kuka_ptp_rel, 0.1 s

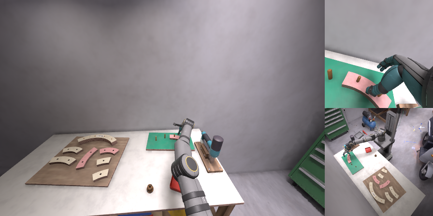R joints 163 -70 114 46 79 46 0, 743 -42 108, 21 27 -94, 89 -44 8, 58, tips 13 4 104, 17 75 105, 3 74 106. Torso joints 467. Base. Camera 32 152 671, 90 -6 -44, -7 -100 0

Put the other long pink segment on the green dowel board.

; hold
